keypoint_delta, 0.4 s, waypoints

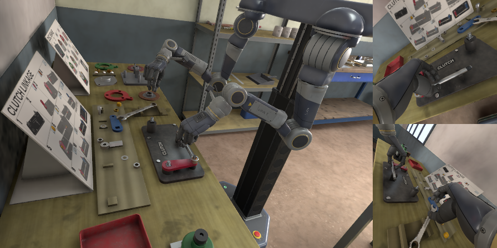R -85 402 936, -11 89 -44, -27 -45 -85, 30, tips 15 24 125, 23 70 126, 7 70 125, -10 40 66, -21 39 59. L 72 473 662, -7 99 8, 92 3 40, 12, tips 15 -33 125, 23 -60 126, 6 -61 126, -10 -40 66, -21 -39 59. Base. Camera 527, 8 51 85, 99 -15 0

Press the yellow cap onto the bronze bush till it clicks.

R462514495513507526485515525t500500500i500500500m500500500r500500500l500500500 L509471475482499494497497507t500497499i500505498m500504498r500500501l500499500 B500500500
